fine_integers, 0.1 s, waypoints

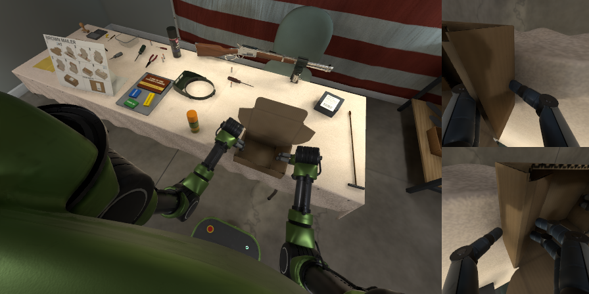R 559 -116 790, 33 41 -85, -15 91 38, 49, tips 0 -30 145, 12 41 147, -12 31 147. L 552 137 761, 23 -38 -90, 8 93 -37, 3, tips 0 -2 142, 12 -23 144, -12 -22 146. Base. Head 24 60. Camera 92 27 1563, 46 20 -87, 41 -91 0
55946,-11633,78984,-1131,27197,5857,4894,0,-3004,14542,1152,4076,14664,-1151,3125,14669,55158,13654,76120,554,28413,-5549,340,0,-243,14177,1152,-2343,14436,-1152,-2243,14638,0,0,0,4199,10477

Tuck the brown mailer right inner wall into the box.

55642,-11948,77331,-599,28273,3427,4390,0,-2354,14541,1151,4047,14698,-1151,3213,14624,55039,13662,75682,607,28390,-5801,34,0,-1657,13363,1151,-561,13753,-1152,-105,13852,-23,72,3,4174,10477
